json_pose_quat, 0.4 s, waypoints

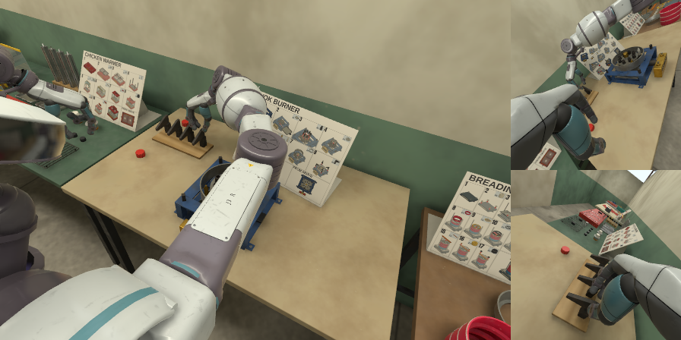R 863 258 119, 0 0 -100, 0 100 0, 20, tips 21 38 153, 33 79 154, 9 78 155. L 496 438 241, 0 1 -100, -82 57 0, 20, tips 22 -30 153, 23 -87 155, 9 -54 93. Base. Camera 102 -351 768, 67 30 -68, 46 -88 6
{"right": {"position": [0.863, 0.258, 0.119], "rotation": [0.000, 0.002, -1.000, -0.001], "gripper": 0.020, "thumb": [0.021, 0.038, 0.153], "index": [0.033, 0.079, 0.154], "middle": [0.009, 0.078, 0.155]}, "left": {"position": [0.496, 0.438, 0.241], "rotation": [0.005, -0.466, 0.885, 0.005], "gripper": 0.020, "thumb": [0.022, -0.030, 0.153], "index": [0.023, -0.087, 0.155], "middle": [0.009, -0.054, 0.093]}, "base": [0.000, 0.000, 0.000]}

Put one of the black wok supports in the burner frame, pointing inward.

{"right": {"position": [0.864, 0.258, 0.089], "gripper": 0.007, "thumb": [0.022, 0.044, 0.153], "index": [0.033, 0.071, 0.154], "middle": [0.009, 0.070, 0.155]}, "left": {"rotation": [0.005, -0.467, 0.884, 0.005], "thumb": [0.022, -0.029, 0.153], "index": [0.022, -0.086, 0.155]}}
